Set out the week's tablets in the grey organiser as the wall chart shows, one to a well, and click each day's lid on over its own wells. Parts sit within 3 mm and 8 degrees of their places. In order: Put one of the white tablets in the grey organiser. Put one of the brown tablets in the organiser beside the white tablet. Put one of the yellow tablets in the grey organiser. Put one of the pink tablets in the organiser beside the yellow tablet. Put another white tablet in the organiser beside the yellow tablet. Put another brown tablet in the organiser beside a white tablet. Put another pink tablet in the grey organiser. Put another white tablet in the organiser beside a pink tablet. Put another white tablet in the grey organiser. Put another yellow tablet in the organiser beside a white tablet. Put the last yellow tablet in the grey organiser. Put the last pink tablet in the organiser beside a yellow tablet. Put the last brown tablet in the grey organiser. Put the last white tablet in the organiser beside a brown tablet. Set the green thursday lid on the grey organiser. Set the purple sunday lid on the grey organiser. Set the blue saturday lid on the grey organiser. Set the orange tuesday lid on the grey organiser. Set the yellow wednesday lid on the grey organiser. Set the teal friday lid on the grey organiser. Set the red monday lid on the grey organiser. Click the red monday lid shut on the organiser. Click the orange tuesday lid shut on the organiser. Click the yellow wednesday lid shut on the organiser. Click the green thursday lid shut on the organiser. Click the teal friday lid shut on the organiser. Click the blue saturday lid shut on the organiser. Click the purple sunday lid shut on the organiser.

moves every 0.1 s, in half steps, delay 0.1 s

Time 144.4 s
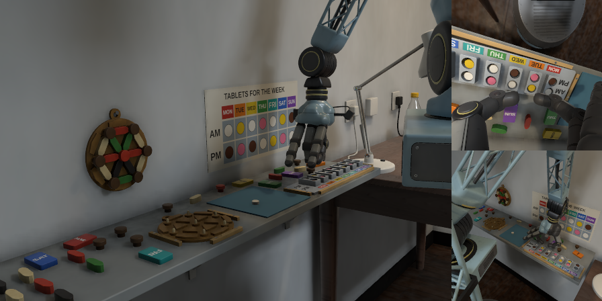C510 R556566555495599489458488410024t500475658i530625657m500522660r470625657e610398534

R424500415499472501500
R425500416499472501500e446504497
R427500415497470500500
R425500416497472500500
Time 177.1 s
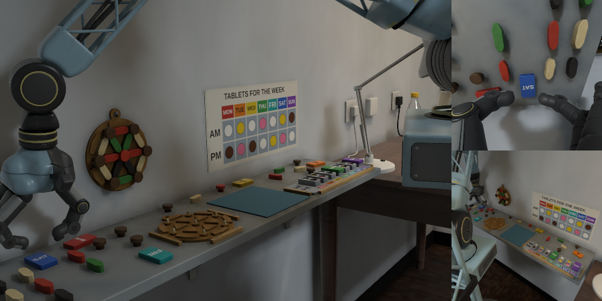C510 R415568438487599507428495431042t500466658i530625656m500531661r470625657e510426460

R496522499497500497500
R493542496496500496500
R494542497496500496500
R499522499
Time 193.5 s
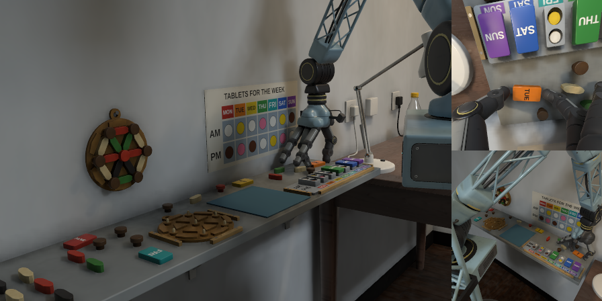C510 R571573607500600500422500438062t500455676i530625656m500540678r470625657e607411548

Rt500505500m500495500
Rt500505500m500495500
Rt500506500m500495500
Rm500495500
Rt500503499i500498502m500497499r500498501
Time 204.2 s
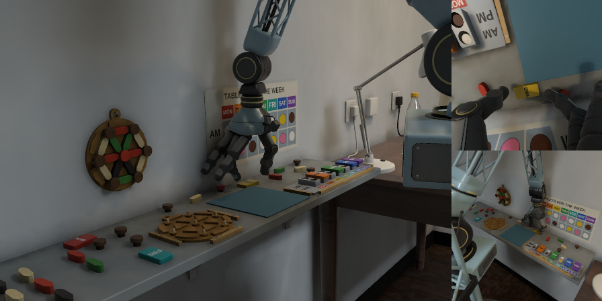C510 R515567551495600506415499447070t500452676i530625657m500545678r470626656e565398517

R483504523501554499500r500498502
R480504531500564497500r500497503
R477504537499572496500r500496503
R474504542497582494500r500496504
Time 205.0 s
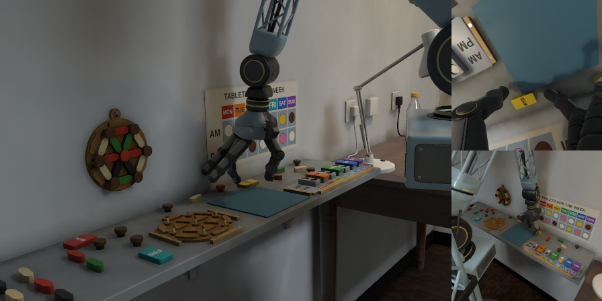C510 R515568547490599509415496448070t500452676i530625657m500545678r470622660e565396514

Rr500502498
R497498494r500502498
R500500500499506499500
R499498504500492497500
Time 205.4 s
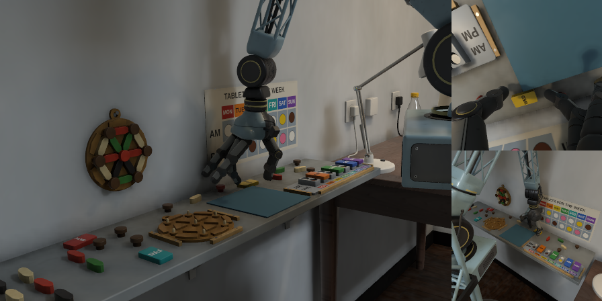C510 R515569547493600507410497457070t500452676i530625657m500545678r470624658e564397514

R500498508499480496500
R497498514499472496500
R497496520499468496500
R496496521499468496500
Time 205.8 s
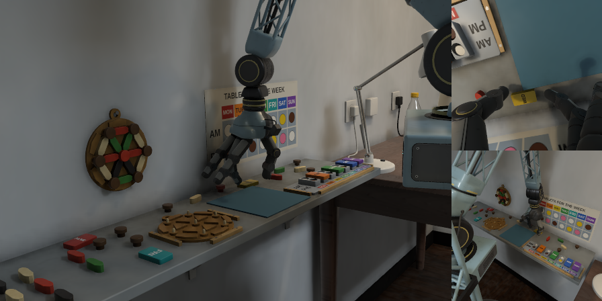C510 R515569549495600505418499443070t500452676i530625657m500545678r470624657e566398517

R496498521497474497500
R497498514499486499500
R497498508
hold
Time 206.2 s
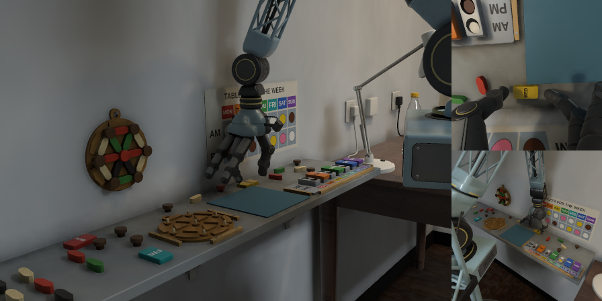C510 R514568552497600504428500431070t500452676i530625657m500545678r470625657e568399521

hold
R500514503501492501500
R497528503501486504500
R497528503501488504500
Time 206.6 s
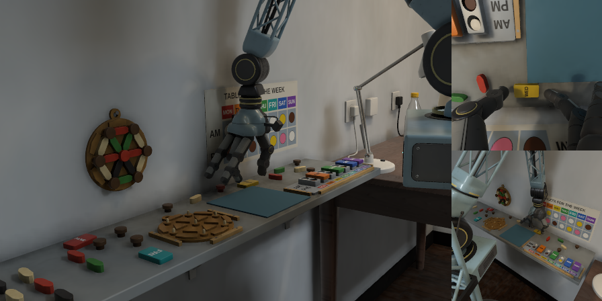C510 R514570553496600504431500428070t500452676i530625657m500545678r470625657e567401523

R500518503
R500508500
hold
hold
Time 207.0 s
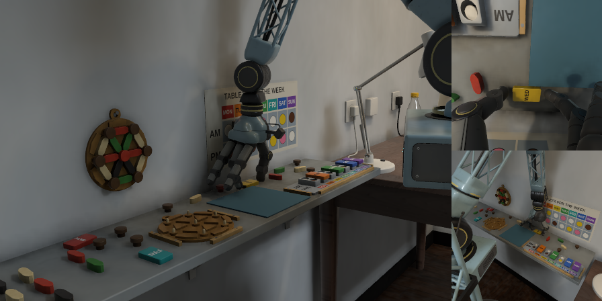C510 R514573553494600505433500425070t500452676i530625657m500545678r470625657e566402524

Rt500502499m500498500
Rt500505500m500495501
Rm500495500
Rt500505500
R500504500t500505500m500495500
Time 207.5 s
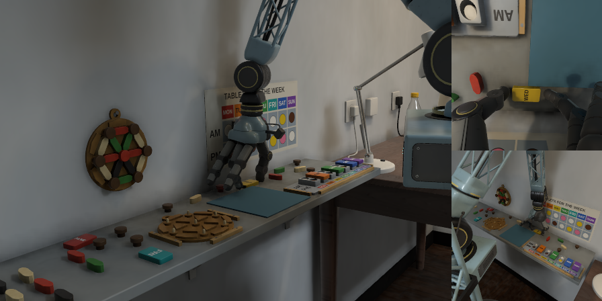C510 R514573553494600505433499425066t500454676i530625657m500544678r470625657e566402524

Rt500505500m500495500
Rt500505500
Rt500505500m500495500
Rt500505500m500495500
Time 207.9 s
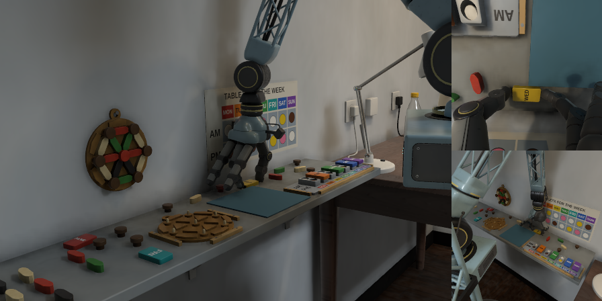C510 R514573553494600505433500425059t500457676i530625657m500539678r470625657e566402524

Rt500505500m500495500
Rt500501500m500499500
Rt500502499i500498502m500497499r500497502
Ri500497503r500495504
R500496500t500503500i500496503r500494505
R500486500t500503500i500497503
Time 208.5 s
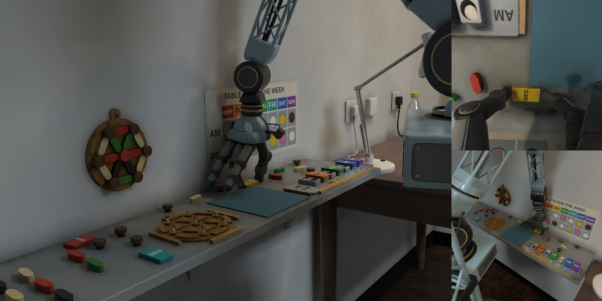C510 R514573553494600505433500425055t500458676i530623659m500537678r470621660e566402524

R500472500i500498502r500496503
R503462500500498500500i500496503r500497502
R514456503500488500500i500498501m500497500
R530454504499476499500
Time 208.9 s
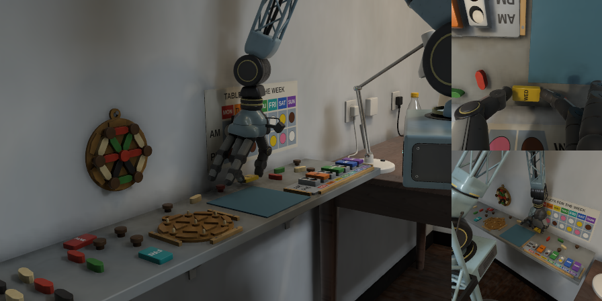C510 R514567553494600505435500424055t500459676i530617664m500537678r470616664e572398521

R551468509497460500500
R565488512499448501500
R572502513499442501500
R571502512500442500500
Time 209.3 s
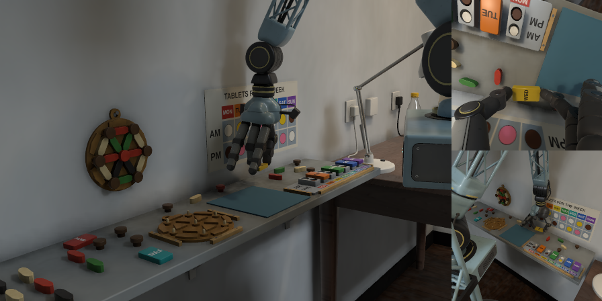C510 R525561555493600503461500408055t500459676i530613666m500537678r470616664e588395525

R568500512500442500500
R568500512500442500500
R571502515499442501500
R572502513499440501500
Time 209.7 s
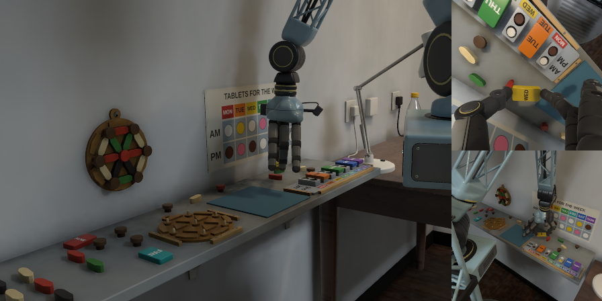C510 R540561558493600500504500400055t500459676i530613666m500537678r470616664e604396530

R573500512500440500500
R573498512500438500500
R575500513499438499500
R573504515500440500500
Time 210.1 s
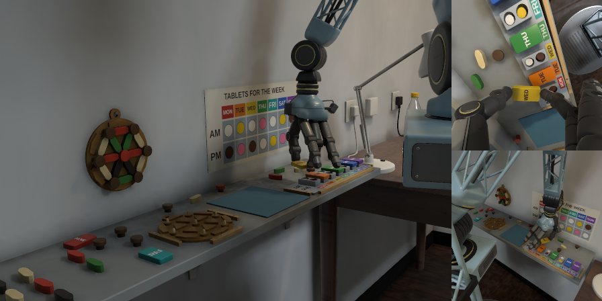C510 R556561561493600497548500412055t500459676i530613666m500537678r470616664e622398534

R562510512500448500500
R548516506500460500500e564530522
R528518506500476500500e551530523
R511510503500490500500e525518514
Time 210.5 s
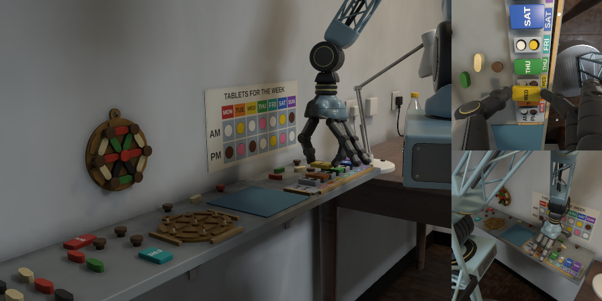C510 R568564563495600495575500434055t500459676i530613666m500537678r470616664e636403537

R500502500
hold
hold
R500504503499502499500
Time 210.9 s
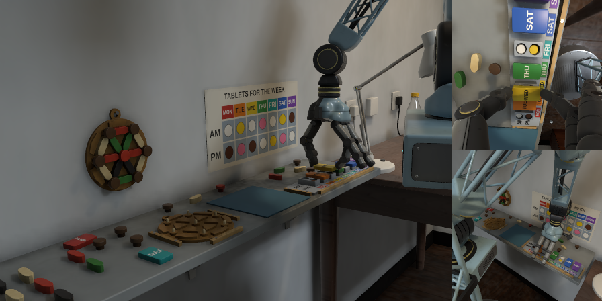C510 R569565563495600495577500436055t500459676i530613666m500537678r470616664e637404538

R500508503497504500500
R500512503
R500512500
R499512499
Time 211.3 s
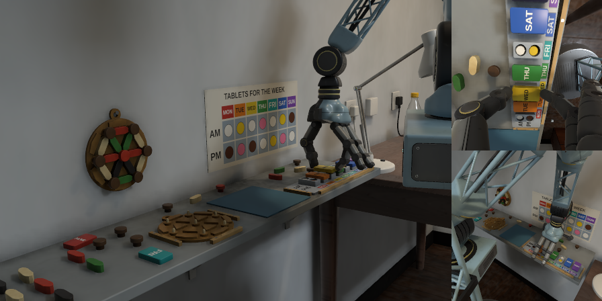C510 R569566564495600493575499434055t500459676i530613666m500537678r470616664e637406540

R500510500
R503506500
R500502500
hold
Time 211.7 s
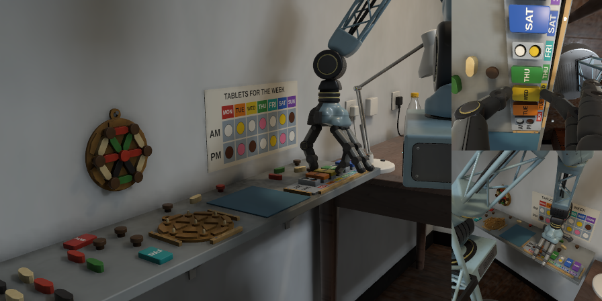C510 R569568564495600493575499434054t500459676i530613666m500537678r470616664e636407541

hold
Ri500505496m500498500
Rt500501500i500502499m500499500
Rt500499500i500501500m500501500
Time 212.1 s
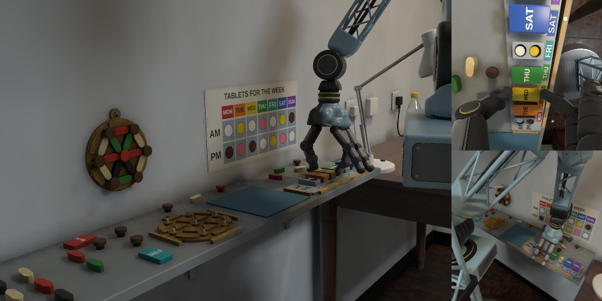C510 R569568564495600493575499434055t500459676i530614666m500537678r470616664e636407541

hold
Rt500498500m500501500
Rm500501500
Rt500496500m500503500
Rt500493500i500504497m500507500r500503498
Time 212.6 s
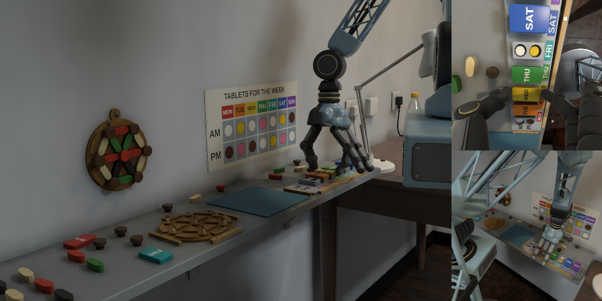C510 R569568564495600493575499434058t500458676i530613667m500539678r470616664e636407541

Rt500495500i500508494r500506496
Ri500506495r500507495
Ri500506495m500502500r500505496
hold
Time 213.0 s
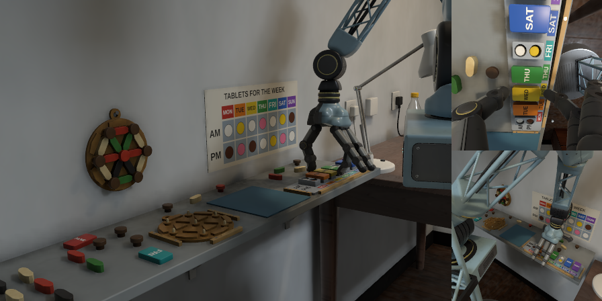C510 R569568564495600493575499434069t500453676i530617663m500545678r470623659e636407541

Ri500505496
R500490500i500504496r500501499
R500480500i500503497
R501470499
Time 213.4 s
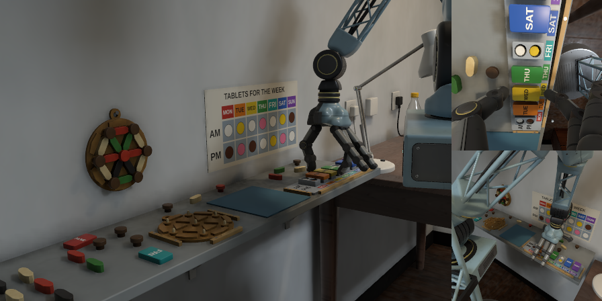C510 R569567564495600493575499434069t500453676i530622659m500545678r470624658e637406540

R499466496r500502498
R487474484
R472486466
R452496443501498499500
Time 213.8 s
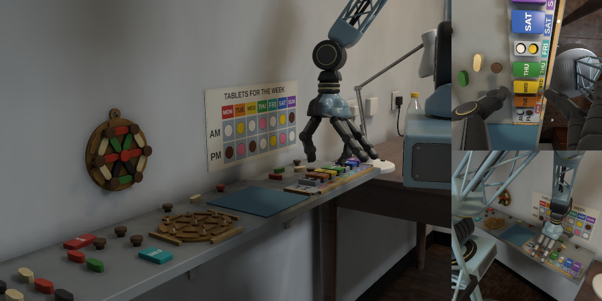C510 R568561562495600493575499434069t500453676i530624657m500545678r470623659e637403536

R438498426
R430500415
R430498415500500500500
R430498415501500499500
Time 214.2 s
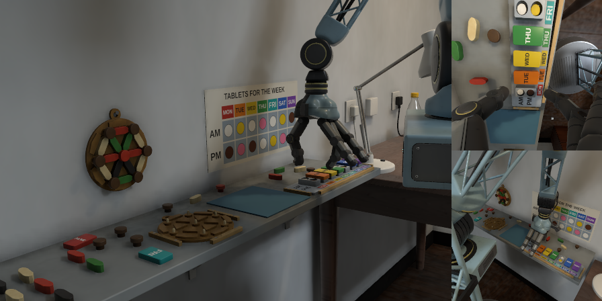C510 R556561548496600494576499435069t500453676i530624657m500545678r470623659e624398533

R430500415
R430500415
R431500416500498500500
R430500415
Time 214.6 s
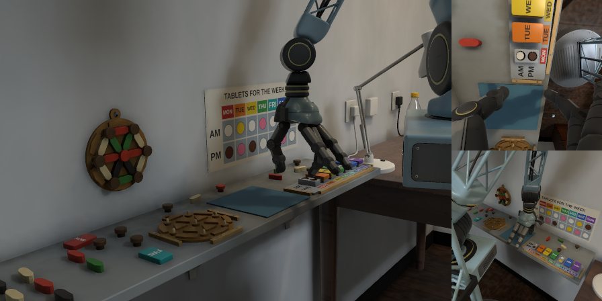C510 R539561527497600495576499435069t500453676i530624657m500545678r470623659e602394528

R428500413500498500500
R431500416
R431500416501500499500
R431500416
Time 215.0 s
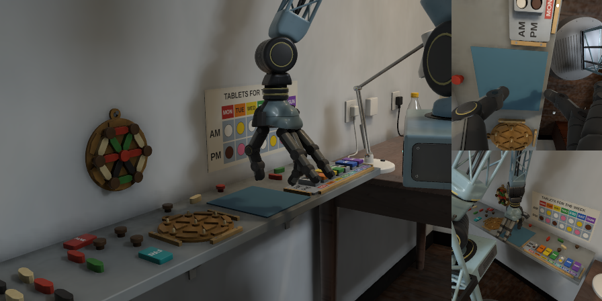C510 R524561509498600496576499435069t500453676i530624657m500545678r470623659e584394522

R428500416
R430500415500498500500
R430500415
R430500415501498499500e431518476
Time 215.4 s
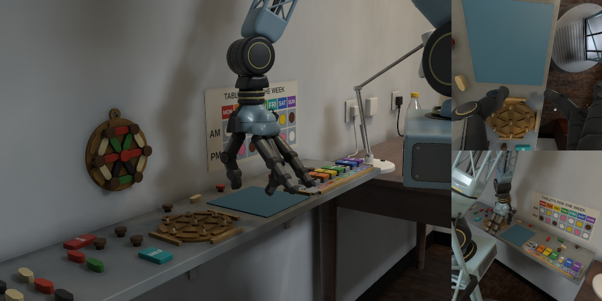C510 R511561493498600497576499436069t500453676i530624657m500545678r470623659e572395517

R430500418e431520476
R428500416e431520470
R430500415e431522467
R431500413500500500500e432526466
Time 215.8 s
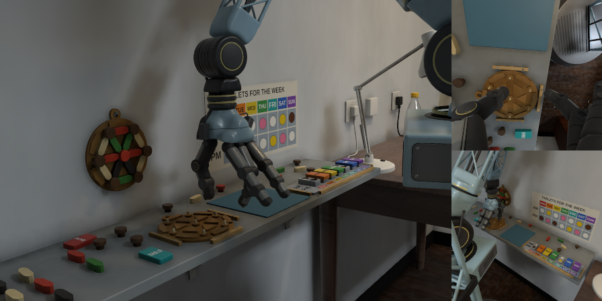C510 R493561472499600498577499436069t500453676i530624657m500545678r470623659e553401509

R430500415503498500500e434528464
R430500415e435530463
R428502416e435530460
R431510419500500500500
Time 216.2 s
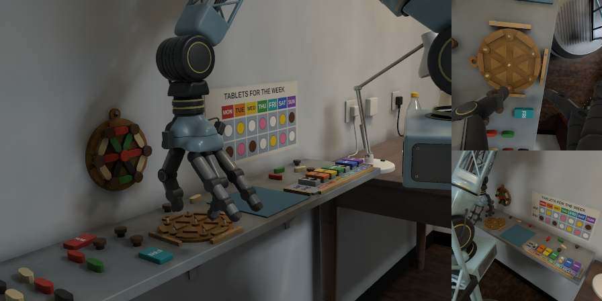C510 R479561454500600499577499437069t500453676i530624657m500545678r470623659e538407501

R435520423
R451524439
R468522459
R485512482501500501500
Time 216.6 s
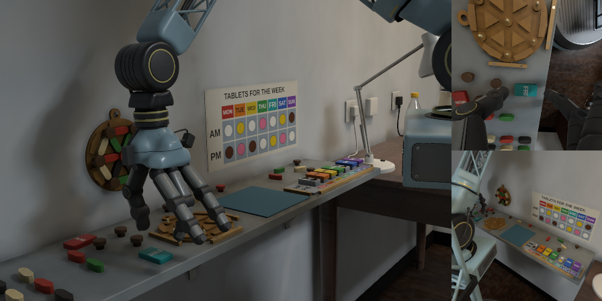C510 R466565439501600499577499437069t500453676i530624657m500545678r470623659e526415494

R494504494
hold
hold
R500522500
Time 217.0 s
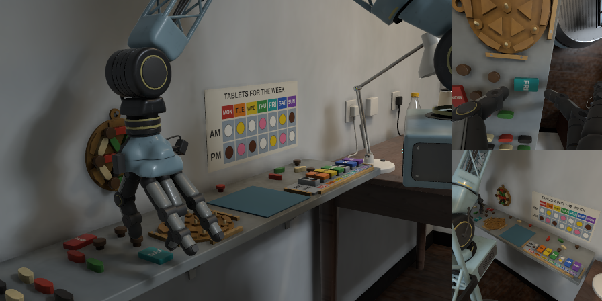C510 R465566438500600500577500437069t500453676i530624657m500545678r470623659e525415493

R500542500
R500540500
R501520501
R503506500
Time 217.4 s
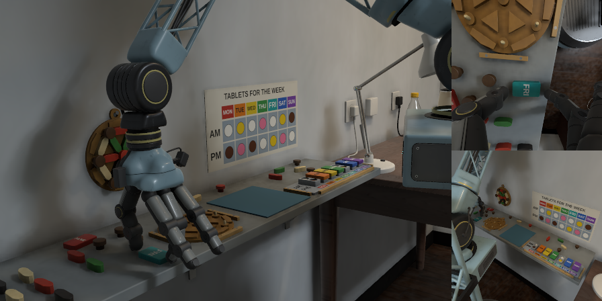C510 R465573438500600500577500436069t500453676i530624657m500545678r470623659e522419492

hold
R500504500m500501500
hold
Rt500502500m500499500r500502498
Rt500505500m500495500
hold
Rt500505500
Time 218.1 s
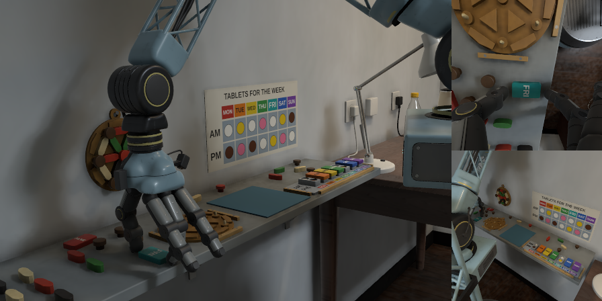C510 R465573438500600500577500436069t500453676i530624657m500545678r470622659e522419492

Rt500505500m500495500
Rt500505500m500495500
Rt500505500
Rt500505500m500495500
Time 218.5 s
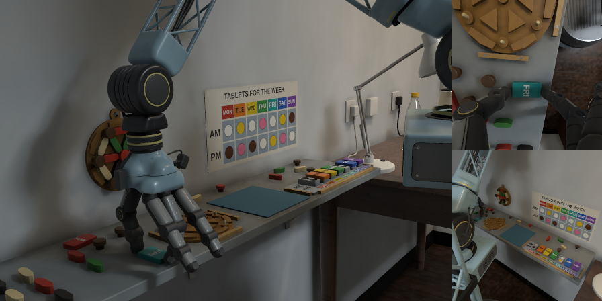C510 R465573438500600500577500436060t500456676i530624657m500539678r470622659e522419491

Rt500505500m500495500
Rt500505500m500495500
Rt500501500m500500501
Rt500502500i500498502m500497500r500501499
Ri500495504r500499500
R503496500t500503499i500494505r500499501
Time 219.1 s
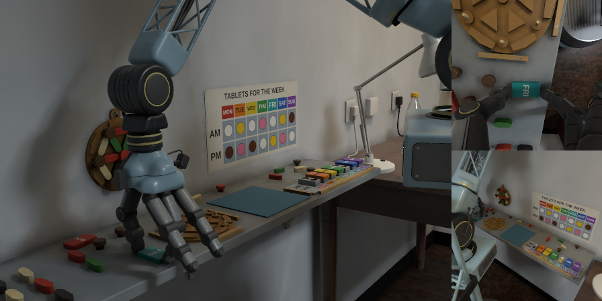C510 R465573438500600500577500437056t500458676i530624657m500537678r470622660e522419491

R503488503i500494504
R511474514499508499500
R524462530499518499500i500498502m500496499r500500499
R542452551500532500500
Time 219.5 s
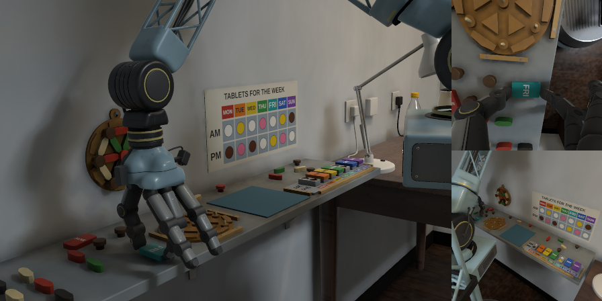C510 R467569440501600500575499434055t500459676i530616663m500537678r470620661e526414493

R555450567500542500500t500502500i500499501r500499501
R560466575500548500500r500497503
R562488577501548499500
R563500575501548499500r500499500
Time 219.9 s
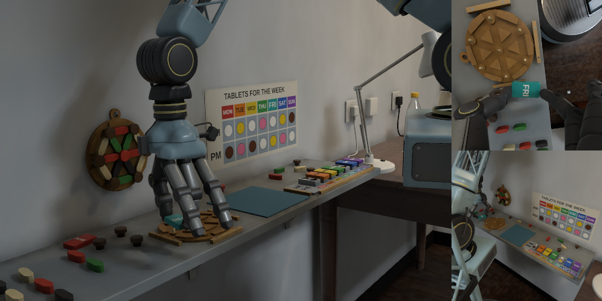C510 R478561454500600499551500414055t500458676i530616664m500536678r470618663e541402496

R563500575500548500500
R562500577500548500500r500501499
R560500575500548497500r500499501
R562500574500546497500
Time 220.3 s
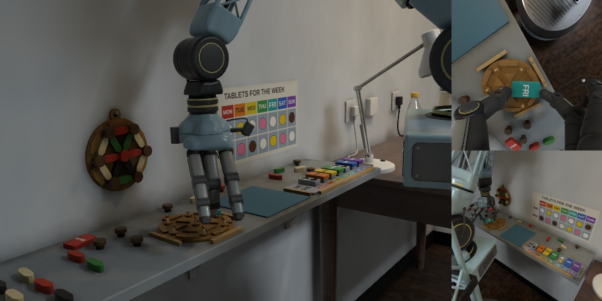C510 R491561470499600499517499402055t500458676i530616664m500536678r470618663e552395497

R563500575501546499500e547480513
R562500574501548499500e545480512
R560500575501548499500
R560500575501546499500
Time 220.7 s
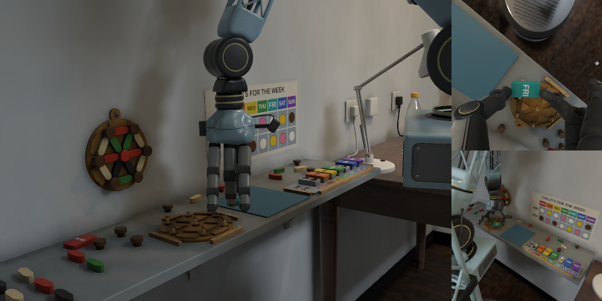C510 R504561486500600499482499402055t500458676i530616664m500536678r470616664e561391499

R563500575501546499500
R562500574501548499500
R562498574501548499500
R560498575500548500500
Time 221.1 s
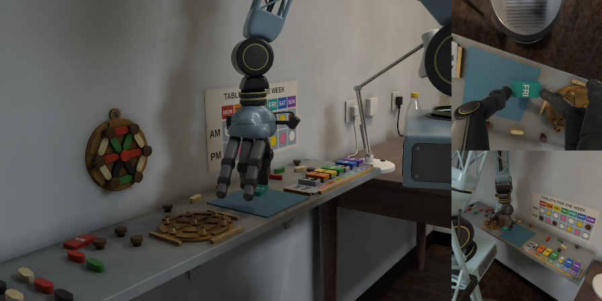C510 R518561502500600500449500414055t500458676i530616664m500536678r470616664e570388501

R563500575500548500500
R562500574501546499500
R559500574501546499500
R560500575501548499500
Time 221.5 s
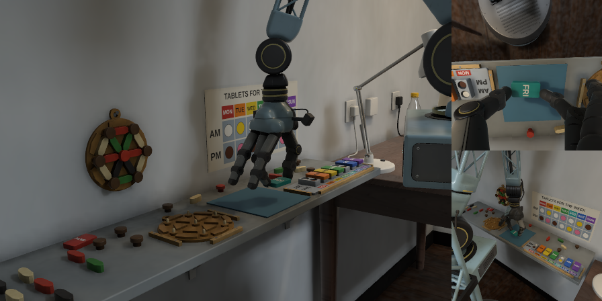C510 R531561518500600499422499437055t500458676i530616664m500536678r470616664e578387505

R562500574501548499500
R562500574501546499500
R560500575501546499500
R560500575501548499500
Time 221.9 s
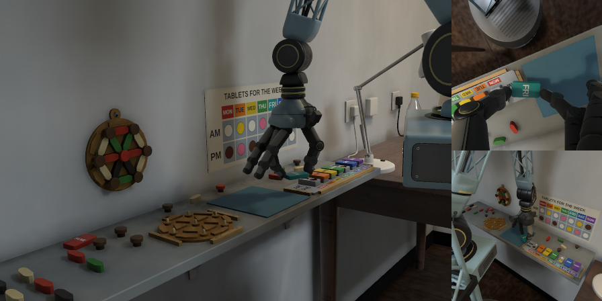C510 R544561534500600499405499468055t500458676i530616664m500536678r470616664e585387510

R562500574501548499500
R562500574501548499500
R560500575501548499500
R560500575501546499500
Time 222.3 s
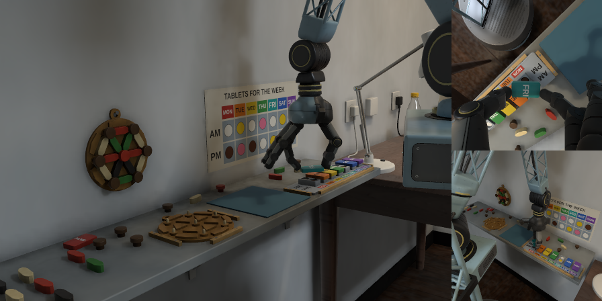C510 R557561550500600500400500503055t500458676i530616664m500536678r470616664e591388515

R562500574501546499500
R562498574501548499500
R559500574501548499500
R559502574501546499500
